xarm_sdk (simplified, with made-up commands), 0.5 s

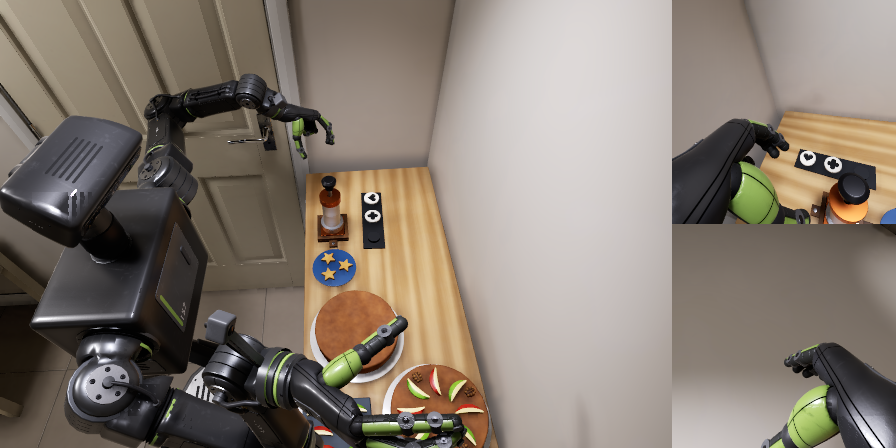R 486 -275 572, 94 30 17, 27 -94 21, 96, tips 15 -12 123, 21 106 124, 4 106 125, -13 107 122, -28 104 102. L 357 431 264, 25 -33 -91, -80 -60 -1, 70, tips 15 -4 124, 24 -89 126, 6 -89 125, -10 -40 66, -22 -39 59. Base. Camera 416 -413 992, -2 62 -78, 100 -3 -5
right.set_servo_cartesian([486.3, -275.1, 572.1, 50.2, -74.5, 146.6])
right.set_gripper_position(850)
right.move_thumb(14.9, -12.0, 123.1)
right.move_index(21.1, 105.6, 124.2)
right.move_middle(3.9, 106.3, 125.3)
right.move_ring(-12.5, 106.7, 121.6)
right.move_little(-28.1, 104.4, 102.2)
left.set_servo_cartesian([356.8, 430.5, 264.1, -179.6, -24.8, -53.6])
left.set_gripper_position(618)
left.move_thumb(14.9, -4.4, 124.5)
left.move_index(23.8, -89.5, 125.8)
left.move_middle(5.8, -88.9, 125.2)
left.move_ring(-9.9, -40.2, 65.7)
left.move_little(-21.5, -39.4, 59.0)
base.move(0.0, 0.0, 0.0)

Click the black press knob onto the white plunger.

right.set_servo_cartesian([486.7, -275.8, 571.8, 49.9, -74.6, 146.8])
left.set_servo_cartesian([355.9, 435.5, 265.6, -179.5, -24.7, -53.5])
left.move_thumb(14.8, -4.9, 124.2)
left.move_index(23.7, -89.9, 125.8)
left.move_middle(5.8, -88.6, 125.3)
left.move_ring(-10.0, -40.1, 65.5)
left.move_little(-21.3, -39.5, 59.2)
